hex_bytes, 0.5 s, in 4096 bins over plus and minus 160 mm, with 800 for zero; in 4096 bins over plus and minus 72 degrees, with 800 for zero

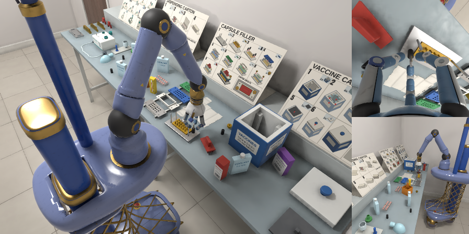R 90 838 813, -2 100 -2, -68 0 73, 26, tips 0 -22 146, 18 10 146, -18 10 146. Base. Camera 906, 0 69 72, 100 0 0

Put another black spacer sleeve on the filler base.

6ED6E05277E877B99FCB2800800800800800800800800800800800800
